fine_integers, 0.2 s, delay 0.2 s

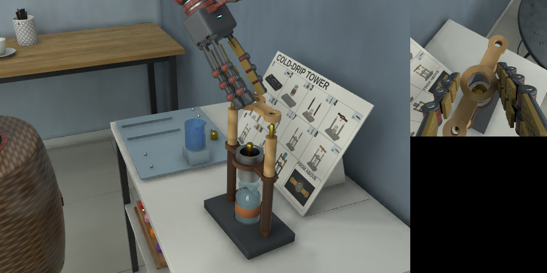R 550 -274 334, 26 -55 -79, -91 -42 0, 53. Base. Camera 83 -908 664, 44 76 -48, 86 -51 -2
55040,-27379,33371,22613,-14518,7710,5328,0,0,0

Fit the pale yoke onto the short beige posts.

55092,-27375,30449,22617,-14517,7767,4368,4,-4,-1
